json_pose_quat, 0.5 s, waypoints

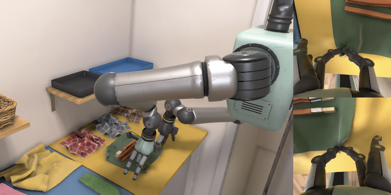R 425 -83 840, 14 0 -99, -1 -100 0, 0, tips 0 -16 145, 23 84 143, 0 1 145, -23 87 141. L 423 100 840, 14 0 -99, 5 -100 1, 7, tips 0 15 144, 23 -89 139, 0 -9 145, -23 -89 139. Base. Camera -24 854 1549, 47 -79 -41, -84 -54 8
{"right": {"position": [0.425, -0.083, 0.840], "rotation": [0.001, 0.998, -0.004, 0.069], "gripper": 0.000, "thumb": [0.000, -0.016, 0.145], "index": [0.023, 0.084, 0.143], "middle": [0.000, 0.001, 0.145], "ring": [-0.023, 0.087, 0.141]}, "left": {"position": [0.423, 0.100, 0.840], "rotation": [0.002, 0.997, 0.024, 0.072], "gripper": 0.007, "thumb": [0.000, 0.015, 0.144], "index": [0.023, -0.089, 0.139], "middle": [0.000, -0.009, 0.145], "ring": [-0.023, -0.089, 0.139]}, "base": [0.000, 0.000, 0.000]}

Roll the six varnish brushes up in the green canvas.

{"right": {"position": [0.425, -0.083, 0.839], "thumb": [0.000, -0.004, 0.140], "index": [0.023, 0.089, 0.140], "middle": [0.000, -0.011, 0.139]}, "left": {"position": [0.424, 0.092, 0.840], "rotation": [0.003, 0.997, 0.015, 0.071], "gripper": 0.046, "thumb": [0.000, 0.032, 0.145], "index": [0.023, -0.103, 0.129], "middle": [0.000, -0.031, 0.147], "ring": [-0.023, -0.103, 0.129]}}
